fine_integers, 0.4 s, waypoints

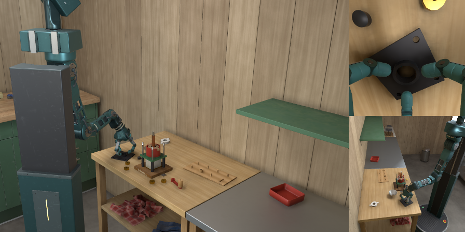R 453 -162 871, 0 1 -100, -26 97 1, 50, tips 0 -35 139, 28 16 138, -28 16 138. Base. Camera -1406 -672 1766, 94 11 -33, 12 -99 2
45315,-16197,87145,-4061,31143,81,5019,0,-3458,13883,2838,1639,13779,-2843,1642,13790,0,0,0

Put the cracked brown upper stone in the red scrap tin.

45305,-16185,87888,-3909,31140,81,5068,0,-3351,13841,2824,1657,13715,-2881,1632,13802,0,0,-1
